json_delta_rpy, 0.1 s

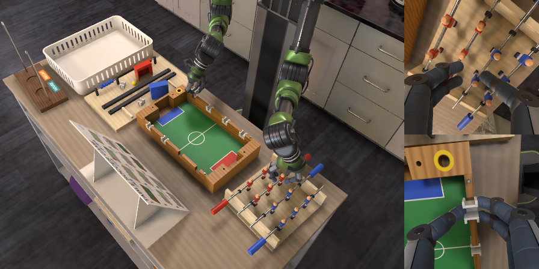R 425 -37 969, -3 -15 -99, -100 1 3, 14, tips 0 -16 145, 12 15 146, -12 14 147. L 537 524 1021, -1 -10 -99, -41 91 -9, 23, tips 0 21 145, 12 -20 147, -12 -20 147. Base. Camera 1176 781 2056, -43 -44 -78, -72 69 1

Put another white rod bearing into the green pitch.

{"right": {"position": {"x": -0.2, "y": -0.3, "z": -1.8}, "grip": 0.00}}
